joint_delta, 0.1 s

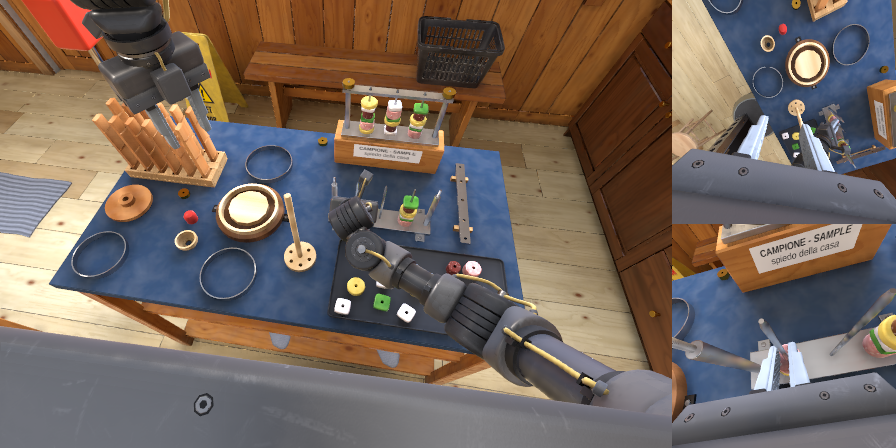R joints 32 -3 -66 68 31 -62 -141, 618 17 66, 71 -2 -70, -3 -100 0, 13. L joints 134 36 -127 118 -66 26 -142, 465 280 421, 0 0 -100, 78 -62 0, 44. Torso joints 875. Base. Head 7 58. Camera 117 9 756, 53 6 -85, 12 -99 0

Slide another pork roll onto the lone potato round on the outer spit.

R495496507482488513507500 L499499499496500501497500 B500500500 E500500
